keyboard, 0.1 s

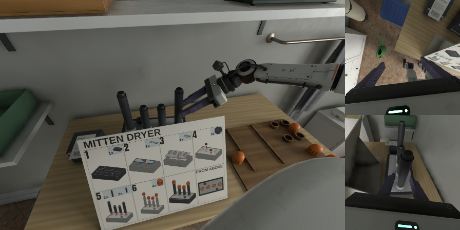R 44 379 461, -78 63 4, 5 0 100, 52. L -385 294 42, 0 100 0, 73 0 69, 128. Base. Head -32 42. Camera 570, 0 67 74, 100 0 0

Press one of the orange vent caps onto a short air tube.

R> d17 f6 s5 z8
